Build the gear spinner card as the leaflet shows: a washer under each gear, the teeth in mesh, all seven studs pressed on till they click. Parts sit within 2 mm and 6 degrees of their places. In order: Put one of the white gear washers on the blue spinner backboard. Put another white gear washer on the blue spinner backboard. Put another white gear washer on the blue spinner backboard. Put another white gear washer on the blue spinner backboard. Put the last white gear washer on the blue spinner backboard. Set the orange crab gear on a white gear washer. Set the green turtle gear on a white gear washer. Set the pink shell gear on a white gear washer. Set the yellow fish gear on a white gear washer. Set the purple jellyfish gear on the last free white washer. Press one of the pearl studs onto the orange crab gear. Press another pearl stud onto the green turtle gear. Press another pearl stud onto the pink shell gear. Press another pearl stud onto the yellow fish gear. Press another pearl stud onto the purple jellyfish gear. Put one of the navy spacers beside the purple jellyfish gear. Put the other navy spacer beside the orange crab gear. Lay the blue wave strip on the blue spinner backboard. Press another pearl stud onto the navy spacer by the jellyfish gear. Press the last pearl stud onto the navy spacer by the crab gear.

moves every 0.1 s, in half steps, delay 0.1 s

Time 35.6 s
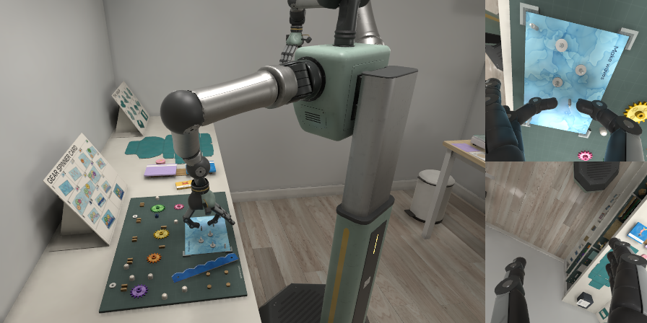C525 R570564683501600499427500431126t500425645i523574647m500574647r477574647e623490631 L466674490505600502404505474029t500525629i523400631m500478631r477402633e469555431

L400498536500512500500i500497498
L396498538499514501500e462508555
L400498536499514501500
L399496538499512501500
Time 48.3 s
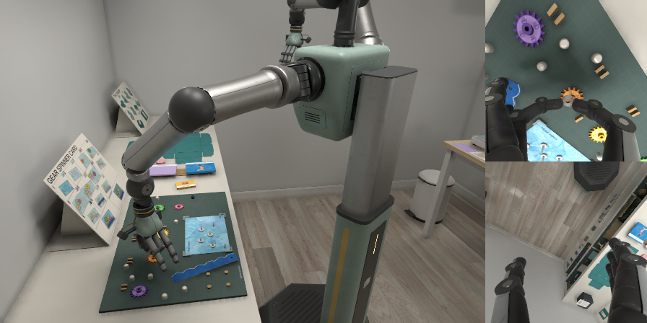C525 R569564683501600499427500431126t500425645i523574647m500574647r477574647e623490630 L437673455504600496419505558012t500518629i523409638m500488631r477409638e477550422

L576498577501474499500
L576498577501474499500
L576498577500474500500
L574498576500474500500
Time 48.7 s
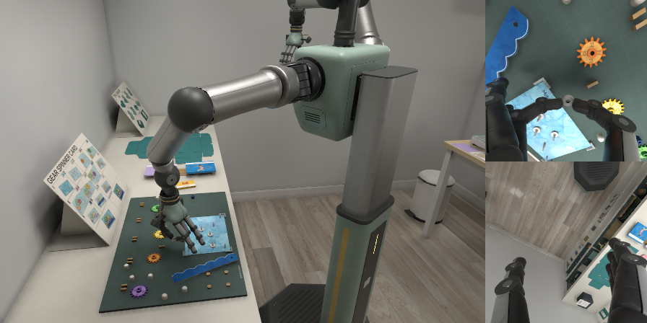C525 R570564683501600499427500431126t500425645i523574647m500574647r477574647e623490631 L453673472504600498409505540012t500518629i523409638m500488631r477409638e474552425

L573498574501474499500
L573498577503474500500
L567500572501476501500
L563502562500480500500
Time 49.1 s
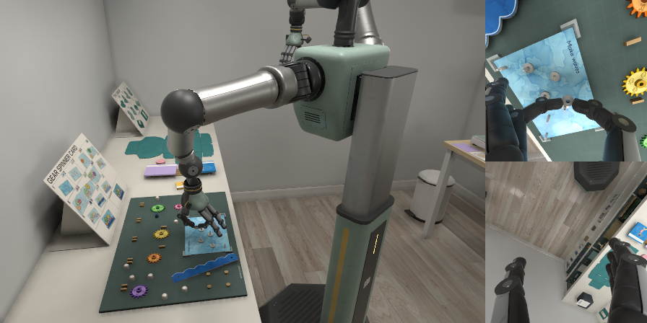C525 R570564683501600499427500431126t500425645i523574647m500574647r477574647e623490631 L469673489504600499403505522012t500518629i523409638m500488631r477409638e468555432

L550504549501484499500
L536506535501488499500e476512538
L521506518500492500500
L509504508500496500500
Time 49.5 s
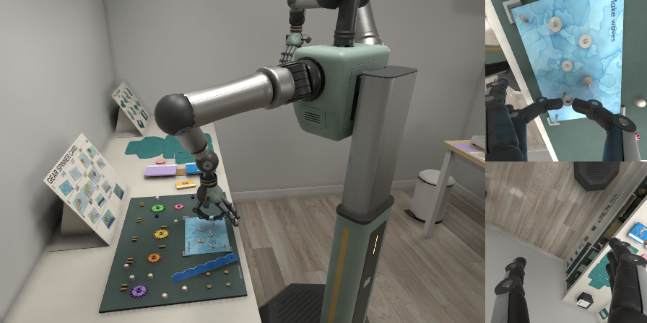C525 R570564684501600499427500431126t500425645i523574647m500574647r477574647e623490630 L478675498505600499401505511012t500518629i523409638m500488631r477409638e463558440

hold
L501500499
hold
hold
L501502499
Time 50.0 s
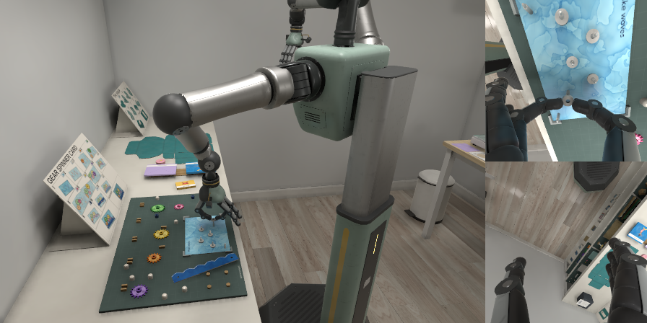C525 R570564683501600499427500431126t500425645i523574647m500574647r477574647e623490630 L479675499505600499401505510012t500518629i523409638m500488631r477409638e463559441

L501506499
L501508499
L501508499
L501510499
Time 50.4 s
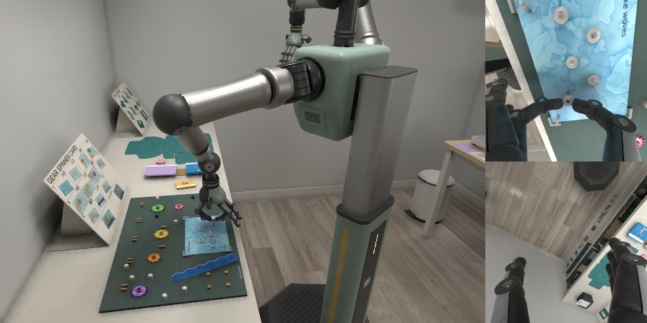C525 R570564684501600499427500431126t500425645i523574647m500574647r477574647e623490630 L479677499505600499401505510012t500518629i523409638m500488631r477409638e462559441

L503510500
L503510500
L501510499
L501510499
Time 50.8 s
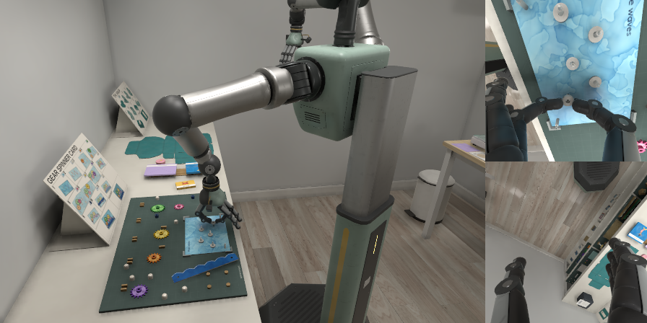C525 R570564684501600499427500431126t500425645i523574647m500574647r477574647e623490630 L479679499505600499401505510012t500518629i523409638m500488631r477409638e462560442

L501510499
L503508500
L503504500
hold
